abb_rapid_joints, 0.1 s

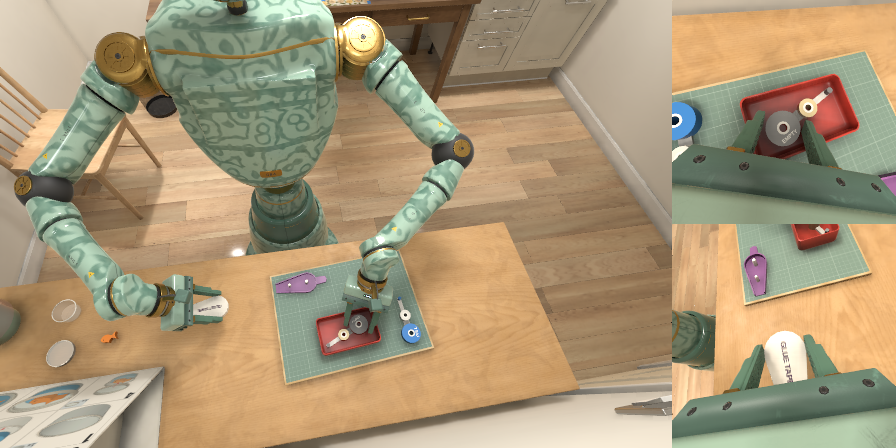R joints 61 46 -72 88 -99 72 -86, 479 -162 933, -3 61 -79, 100 6 1, 54. L joints 64 43 -87 92 56 -51 -126, 561 179 886, 53 -25 -81, -42 -91 0, 53. Torso joints 393. Base. Camera 725 76 1727, -47 9 -88, 15 99 2
T_ROB_R: MoveAbsJ [60.6,46.4,-72.1,87.9,-98.5,72.4,-85.7], vmax, fine, tool0;
T_ROB_R: g_MoveTo 54.2;
T_ROB_L: MoveAbsJ [64.2,42.6,-87.4,92.5,56.1,-50.6,-125.7], vmax, fine, tool0;
T_ROB_L: g_MoveTo 52.8;
Set_torso [393.4];
Set_base [0.0,0.0,0.0];

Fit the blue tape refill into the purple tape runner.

T_ROB_R: g_MoveTo 44.3;
T_ROB_L: MoveAbsJ [64.6,42.8,-87.3,92.9,56.6,-51.0,-125.7], vmax, fine, tool0;
T_ROB_L: g_MoveTo 59.8;
Set_base [0.1,0.0,0.0];
